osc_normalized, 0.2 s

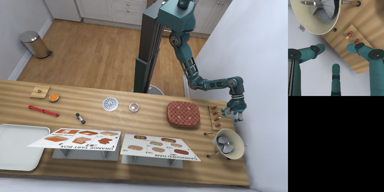R 640 -194 233, 43 -12 -90, -56 74 -36, 52, tips 0 -34 152, 30 17 153, -29 17 153. Base. Camera 223 -779 980, -16 44 -88, 84 53 11

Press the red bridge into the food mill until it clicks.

[0.002, 0.008, 0.002, 0.000, 0.000, 0.000, 0.30, 0.000, 0.000, 0.000, 0.000, 0.000, 0.000, 0.000, 0.000, 0.000, -0.360, -0.018, 0.170]
